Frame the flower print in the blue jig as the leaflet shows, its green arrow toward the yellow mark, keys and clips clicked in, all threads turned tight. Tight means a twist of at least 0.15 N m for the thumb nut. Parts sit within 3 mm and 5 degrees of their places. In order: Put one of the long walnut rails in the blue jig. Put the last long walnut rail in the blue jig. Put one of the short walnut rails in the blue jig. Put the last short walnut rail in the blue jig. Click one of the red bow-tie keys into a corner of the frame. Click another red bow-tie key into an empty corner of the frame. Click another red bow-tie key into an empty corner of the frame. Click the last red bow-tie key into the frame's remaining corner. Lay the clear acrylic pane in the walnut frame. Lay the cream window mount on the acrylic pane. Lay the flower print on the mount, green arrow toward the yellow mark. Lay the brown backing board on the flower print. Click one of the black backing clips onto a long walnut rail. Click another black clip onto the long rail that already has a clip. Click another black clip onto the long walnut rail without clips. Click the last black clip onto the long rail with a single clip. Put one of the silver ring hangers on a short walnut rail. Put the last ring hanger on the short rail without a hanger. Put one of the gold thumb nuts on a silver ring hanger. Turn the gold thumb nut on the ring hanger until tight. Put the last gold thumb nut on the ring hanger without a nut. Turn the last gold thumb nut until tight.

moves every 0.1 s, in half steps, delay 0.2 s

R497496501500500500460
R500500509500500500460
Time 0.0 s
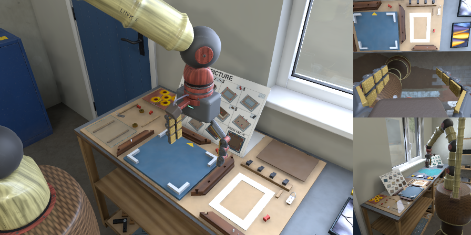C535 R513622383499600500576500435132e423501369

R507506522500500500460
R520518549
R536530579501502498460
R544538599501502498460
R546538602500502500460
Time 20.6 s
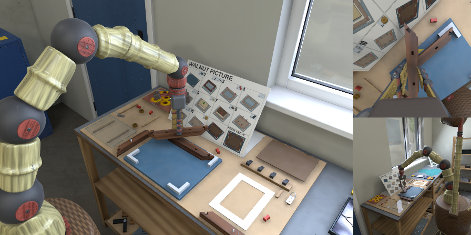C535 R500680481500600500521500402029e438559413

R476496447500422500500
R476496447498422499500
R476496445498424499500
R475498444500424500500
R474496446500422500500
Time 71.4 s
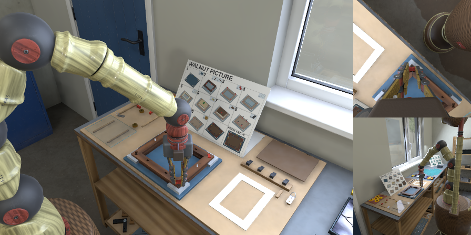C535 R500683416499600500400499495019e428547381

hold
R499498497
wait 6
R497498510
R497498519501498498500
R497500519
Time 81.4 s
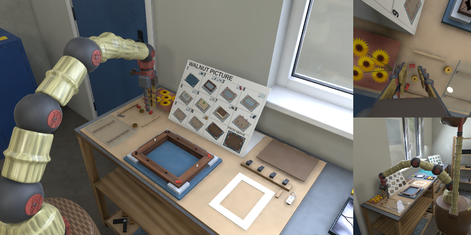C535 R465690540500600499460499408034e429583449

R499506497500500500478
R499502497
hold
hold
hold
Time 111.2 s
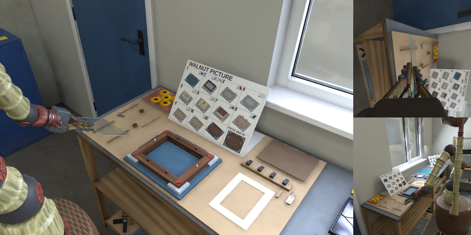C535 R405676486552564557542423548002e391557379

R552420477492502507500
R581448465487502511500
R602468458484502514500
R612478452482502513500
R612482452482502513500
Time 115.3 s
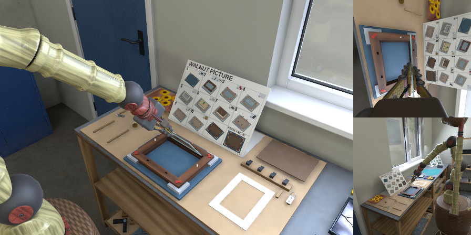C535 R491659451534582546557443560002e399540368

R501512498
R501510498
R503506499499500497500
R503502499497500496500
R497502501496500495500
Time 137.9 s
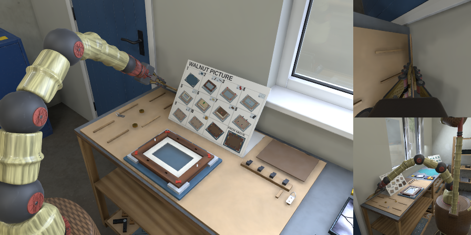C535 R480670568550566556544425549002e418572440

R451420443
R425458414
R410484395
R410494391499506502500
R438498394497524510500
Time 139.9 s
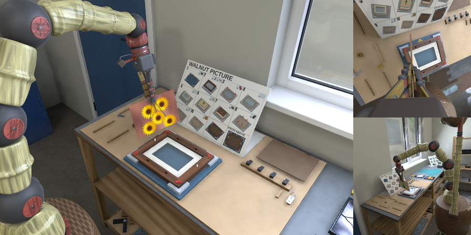C535 R476644483516598487542481411002e416545403

R537494415532586503500
R537496415530584502500
R533502423532576499500
R526514432536566491500
R515530454538544483500
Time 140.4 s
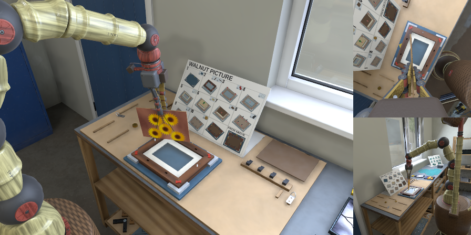C535 R486643460511599507464510407002e411540382

R502546474538520474500
R497546487532506474500
R496536494524500479500
R496524498514498485500
R497516496510498489500
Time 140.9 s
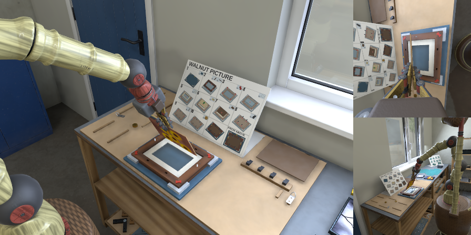C535 R489652449531589534440546435002e397540367

R497508496506500492500
R499502497505500496500
hold
R499498497
hold
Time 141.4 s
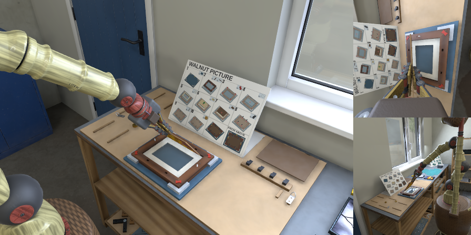C535 R489657449539582542445557439002e395542365

hold
hold
hold
R498498499
hold
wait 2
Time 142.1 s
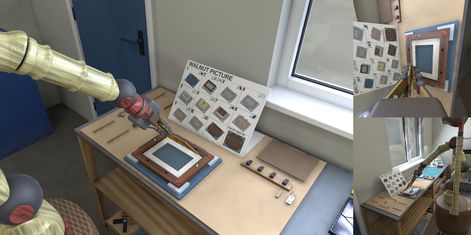C535 R489657449539582542445557439002e395542365

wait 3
R511504505504500502500
R518510514506500505500
R518510514506500505500
R512506508504498505500
R506506501
R503508499
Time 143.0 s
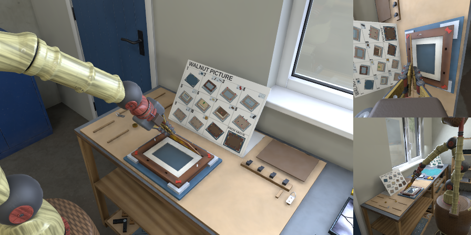C535 R492659452536582544443557441002e398543368

R501512498
R500510500
R503506499499500497500
R503502499497502496500
R500502500496502495500
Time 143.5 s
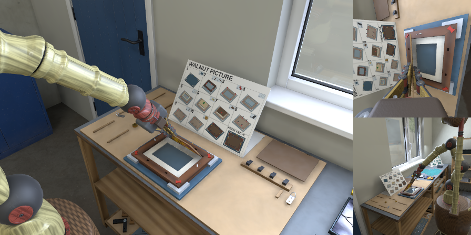C535 R493663452535582545443557441002e401545369

R496504503494500495500
R495504504
R498504504501500498520
hold
R499498497500500500500
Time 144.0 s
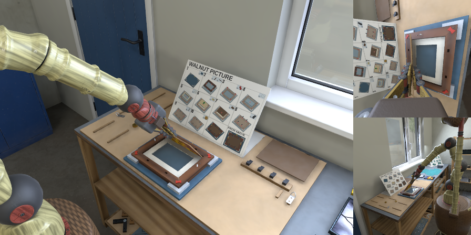C535 R492665453538582542445557439002e403543371

R499498497
hold
hold
hold
hold
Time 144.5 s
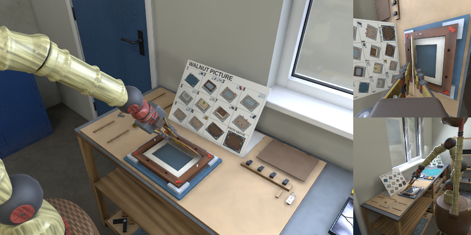C535 R492665453539582542445557439017e403543371

hold
R496496494499500502500
R490498488496500503500
R482510477495500506500
R475528469491498509500
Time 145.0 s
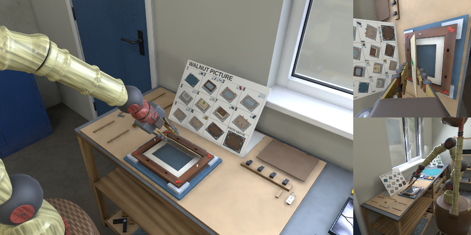C535 R492665453538583542444556439026e402543371

R474540468490500511500
R474546471491500509500
R479550476492500507500
R482550477492500507500
R488544485493500505500
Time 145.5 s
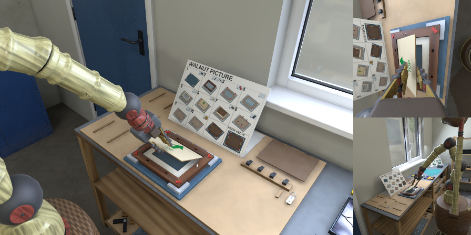C535 R486674446531588535441547435026e404543372

R492534489495500504500
R495524493
R496514494
R496506494
R495500493
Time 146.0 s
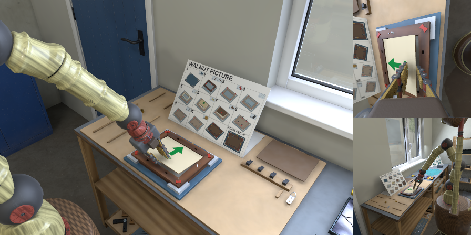C535 R483685443528591531439542433026e409545376

R495496493
R494496490
R496490491
R495484493
hold
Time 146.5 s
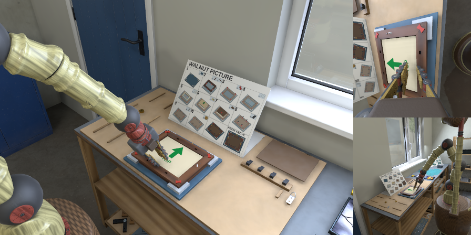C535 R482685442528591531439542433026e408545376

hold
hold
hold
R539482498500500500504
R578470497
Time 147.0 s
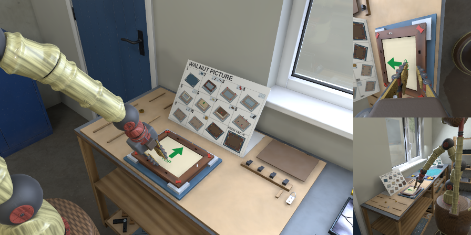C535 R481684441528591531439542433026e407544375

R609476498497500501500
R622490495496500503500
R628498496
R626498495
R624496494498500499500
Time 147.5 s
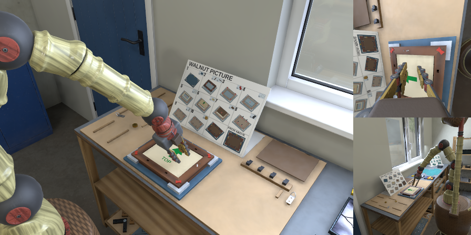C535 R506680441526592530439539432030e418546379

R626494495
R627496498498502499500
R625496497498502499500
R624496499498500499500
R624496499498500499500
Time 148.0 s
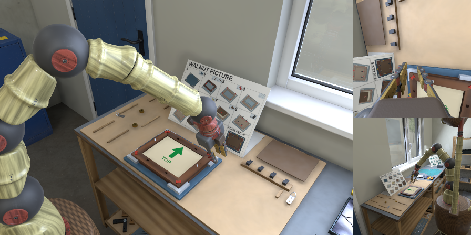C535 R540680441524593528438537431030e442554386

R624496499498502499500
R625496497498502499500
R624494499498500499500
R622496500498500499500
R606500500
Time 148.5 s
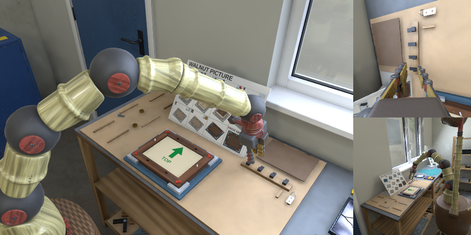C535 R575680440522594526437535431030e466569390

R583506500499502497500
R547514500
R518524500499500497500
R502524501
R497518501
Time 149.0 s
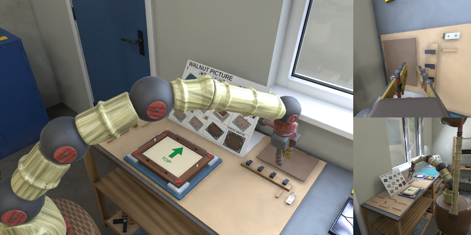C535 R597684440522594525436533430030e484587392

R496510503
R497504501
hold
hold
R496496500
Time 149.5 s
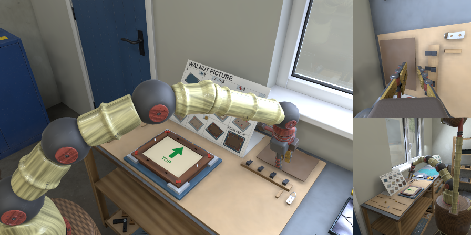C535 R597688440523594525437534430030e485590393

hold
hold
hold
hold
R496494500
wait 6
R496508507
R495522513
R495526511
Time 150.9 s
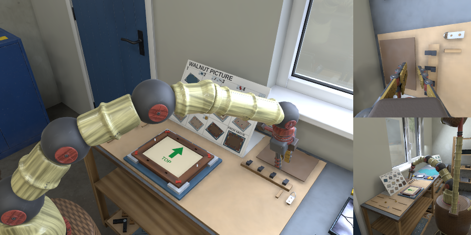C535 R597688440523594525437534430030e485590393

R497518505
R501508503504500497500
R505502507
R519498521504500497500
R530496538504500497500
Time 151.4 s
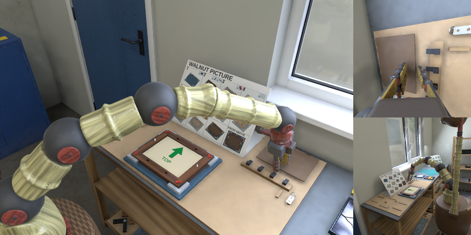C535 R597694443523594526437534430030e486592394

R536498543
R534496542503500495500
R519496528511500488500
R505492512521500481500
R496490498527500478500
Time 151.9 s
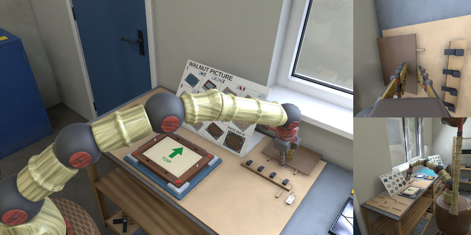C535 R605694451525593528438537431030e491602398

R495492497528500476500
R496496498526500475500
R498496499525500477500
R501496503521500481500
R503494504514500485500
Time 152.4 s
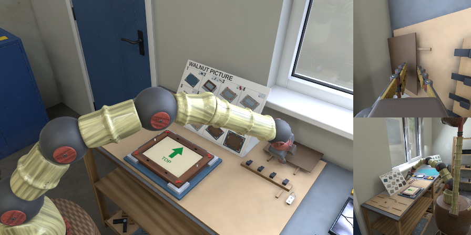C535 R606694453541578547448563442030e486595393

R503494504509500491500
hold
hold
R496496500500500500470
hold
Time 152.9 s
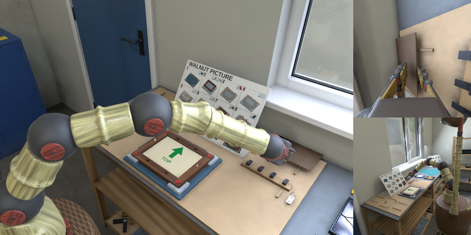C535 R607694453550567555455574450030e483597390

hold
hold
hold
hold
hold
hold
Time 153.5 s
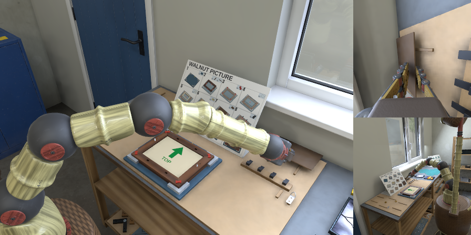C535 R607694453550567555455574450017e483597390

R496500498
hold
hold
hold
hold
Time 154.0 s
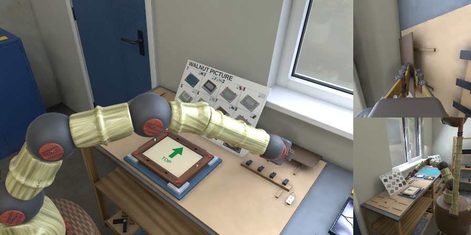C535 R607692454550565556456576452011e483597390

hold
hold
R493460496
R493408496
R491374495
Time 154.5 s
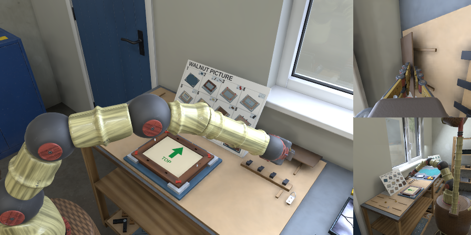C535 R607692454551564557457577452010e482598389

R488376494
R486378488
R474398476
R452434449
R430464426
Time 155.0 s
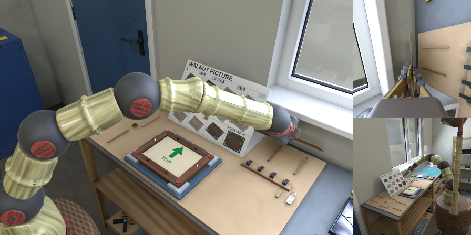C535 R606664452550567556455575451003e476581387

R416486410
R412492408
R412496410
R411496420496500503500
R401494452492500507500
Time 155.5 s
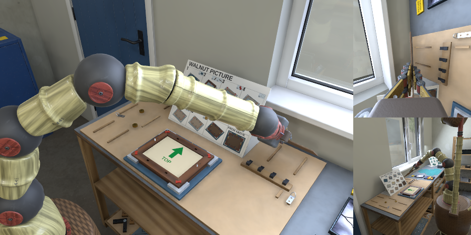C535 R589655433550566555455575451003e459566377

R392490487487500511500
R386486520484498514500
R381484540482498518500
R380484546482500518500
R380484546482500518500
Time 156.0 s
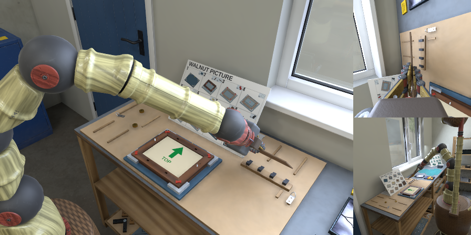C535 R562654424546574550450568446003e439554373

R379482548482498518500
R379482548481498519500
R379482548481498519500
R380484546482500518500
R377484547482500518500
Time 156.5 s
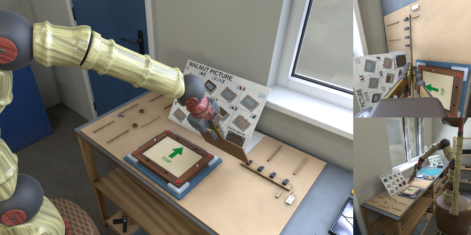C535 R530651436533588536441548435003e420544375

R380484546485498517500
R389488542489498512500
R403498536
R431514521513500493500
R461528509526498480500
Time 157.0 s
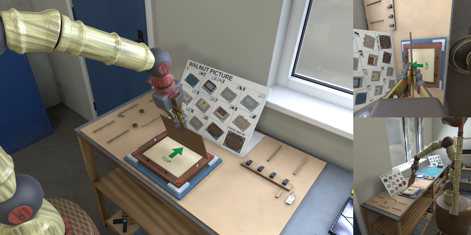C535 R499648447520596521436529429003e408540375

R480530499530498477500
R493522496523500481500
R499516497516500486500
R501510498512500490500
R500504496508500493500
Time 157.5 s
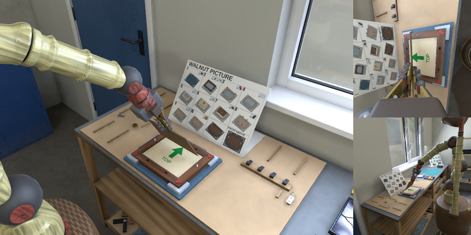C535 R488654450533587537442550436003e397541366

R500500496
hold
hold
R499496497501500498500
hold
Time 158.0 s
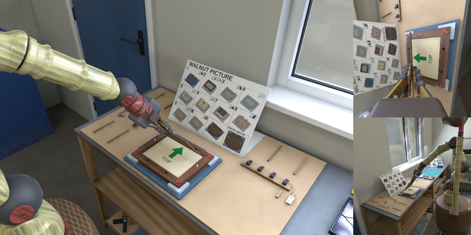C535 R489657450538582542445557439003e395542365

hold
hold
hold
R501498498
R504498497
hold
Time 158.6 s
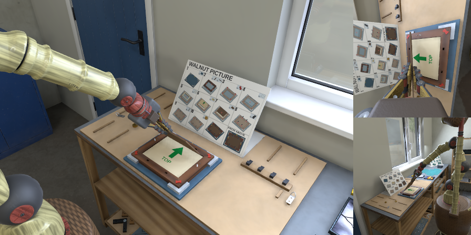C535 R488657450538582542445557439003e395542365

hold
hold
hold
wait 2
R507504504504500505500
R513512509507500508500
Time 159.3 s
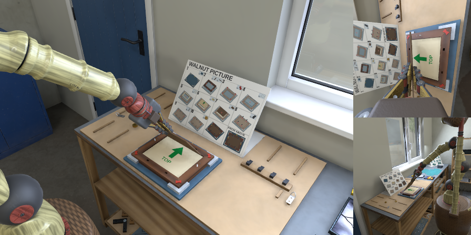C535 R489657450538582542445557439003e395542365

R512512511505500507500
R508508506504500505500
R504506502
R501508498
R501506498
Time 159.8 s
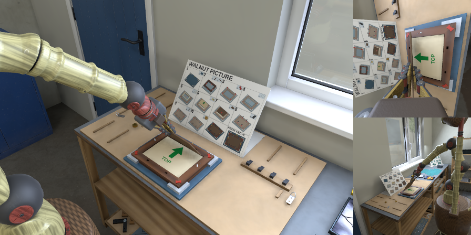C535 R492660452534582546442557441003e399544368

R501508498
R503506499498498499500
R503502499497500496500
R499502502496500495500
R495504504496500494500
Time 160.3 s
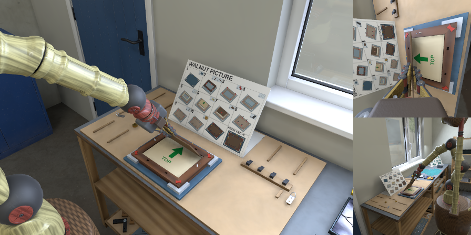C535 R492663453534582545443557441003e400545369

R495502504497500496500
R496502503498500499520
R498500499
hold
hold
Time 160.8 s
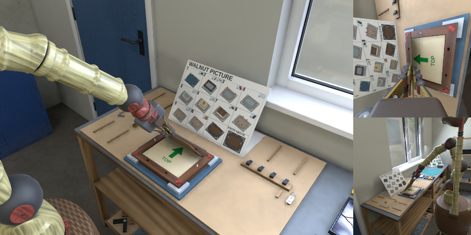C535 R492664454537582543444557439003e402543371

hold
hold
hold
hold
hold
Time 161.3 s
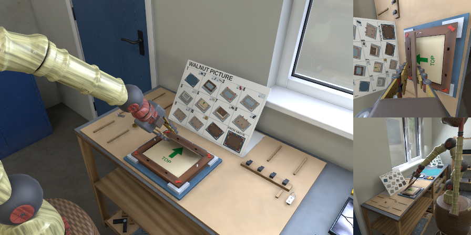C535 R492664454537583543444556439026e402544371

R496496494498500499500
R492498489496502500500
R481512479493502505500
R474528471491500509500
R472540467491498509500
R475546469491500509500
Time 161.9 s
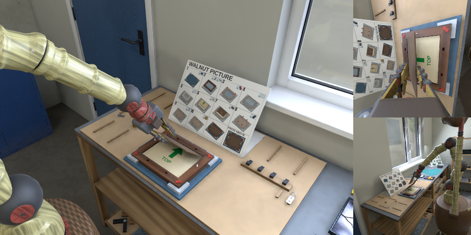C535 R489666451535585539442553437026e402542371

R478552473491500509500
R482554477492500507500
R488548485493500505500
R492536489
R495524493499500502500
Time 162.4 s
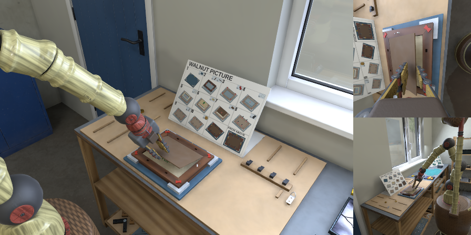C535 R483680444529590532439543433026e405544374

R496516494
R498506495
R495500493
R493496492
R493496492
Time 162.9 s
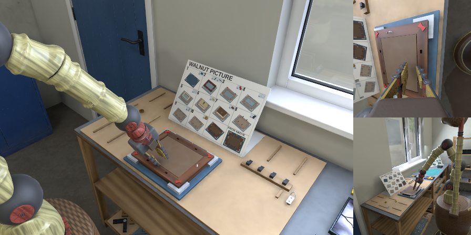C535 R482686443528591531439542433026e409545376

R495490493
R496484494
R498486495
hold
hold
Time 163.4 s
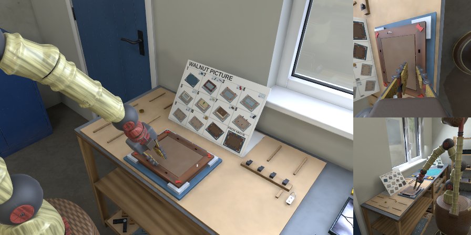C535 R481684442528591531439542433026e406545374

hold
R533482501496500503500
R568470503493500505500
R601478505488500510500
R617492504487500511500
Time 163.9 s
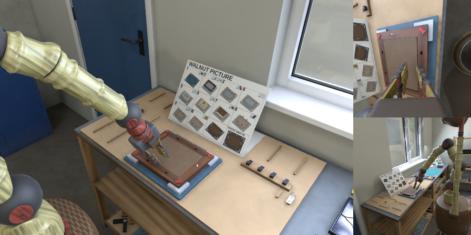C535 R485681442527592530438540432026e407544375

R624498503487500511500
R624498503487502511500
R622496504488502510500
R622496504486500509500
R622496504486500509500
